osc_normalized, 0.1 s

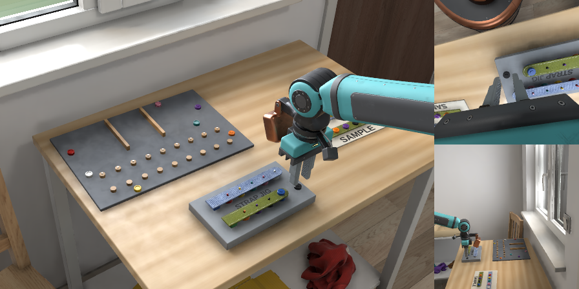R 460 -77 62, 0 0 -100, 30 95 0, 26. Base. Camera 91 809 923, 43 -64 -64, -81 -59 4

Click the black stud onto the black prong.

[0.005, -0.001, -0.025, 0.000, 0.000, 0.000, 0.53, 0.000, 0.000, 0.000]
